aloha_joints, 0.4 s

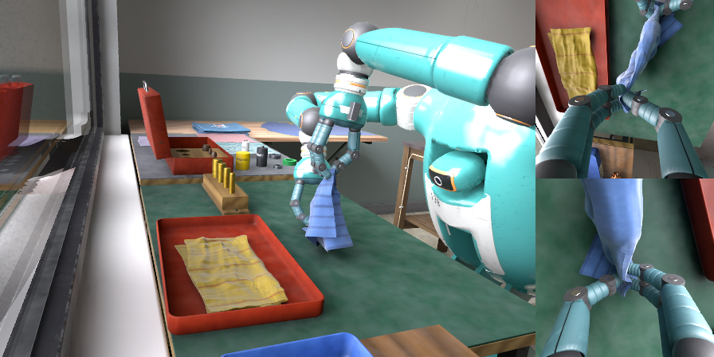R joints 89 68 -64 124 83 -68 93, 446 -100 24, 11 33 -94, 96 -29 0, 0, tips 0 -7 141, 12 8 143, -12 8 143. L joints 119 49 -65 104 -87 98 -102, 492 39 179, 17 -1 -99, -98 6 -17, 0, tips 0 6 143, 12 -7 145, -12 -7 145. Torso joints 387. Base. Camera 865 696 349, -35 -90 -25, -94 34 6
[2.078, 0.850, -1.134, 1.808, -1.523, 1.712, -1.780, 0.00, 0.000, 0.006, 0.143, 0.012, -0.007, 0.145, -0.012, -0.007, 0.145, 1.561, 1.195, -1.113, 2.163, 1.441, -1.186, 1.623, 0.00, 0.000, -0.007, 0.141, 0.012, 0.008, 0.143, -0.012, 0.008, 0.143, 0.387, 0.000, 0.000, 0.000]

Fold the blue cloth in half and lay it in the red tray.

[2.078, 0.850, -1.134, 1.808, -1.523, 1.712, -1.781, 0.00, 0.000, -0.005, 0.138, 0.012, 0.004, 0.140, -0.012, 0.002, 0.141, 1.561, 1.195, -1.113, 2.163, 1.441, -1.186, 1.623, 0.02, 0.000, -0.011, 0.144, 0.012, 0.009, 0.145, -0.012, 0.009, 0.145, 0.387, 0.000, 0.000, 0.000]
